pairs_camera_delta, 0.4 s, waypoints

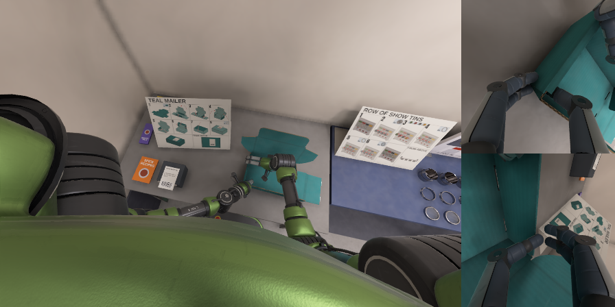R 98 42 971, -73 -7 68, -63 -30 -71, 1, tips 0 0 137, 12 18 147, -12 18 147. L 70 154 976, 16 -6 99, 89 -42 -17, 3, tips 0 9 142, 12 -8 144, -12 -14 144. Base. Camera 1002, 0 -39 -92

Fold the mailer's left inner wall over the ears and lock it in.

R: position x=+3 y=+14 z=+14 rotation rx=-1.1 ry=+0.4 rz=-0.3 grip=+52 thumb thumb_x=+0 thumb_y=-51 thumb_z=+12 index index_x=+0 index_y=+1 index_z=+0 middle middle_x=+0 middle_y=+0 middle_z=+0 | L: position x=+1 y=-1 z=+8 rotation rx=+0.2 ry=+0.1 rz=-0.1 grip=-3 thumb thumb_x=+0 thumb_y=-21 thumb_z=-12 index index_x=+0 index_y=+21 index_z=-10 middle middle_x=+0 middle_y=+23 middle_z=-10 | base forward=+0 left=+0 turn_left=+0.0
